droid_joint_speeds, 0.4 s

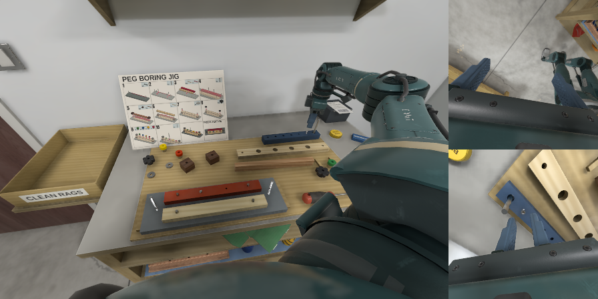R joints 92 73 -106 37 -79 82 -70, 388 -713 93, -1 0 -100, -54 84 0, 26. L joints 47 114 -32 108 111 -101 4, 271 514 289, 0 0 -100, 0 -100 0, 110. Torso joints 426. Base. Head -36 42. Camera 97 -49 501, 60 -44 -67, -59 -81 0

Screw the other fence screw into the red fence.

[-0.28, -0.07, 0.02, -0.11, 0.17, -0.18, -0.07, 0.77, 0.00, 0.00, 0.00, 0.00, 0.00, 0.00, 0.00, 0.00, 0.000, 0.000, 0.000, 0.000, 0.00, 0.00]
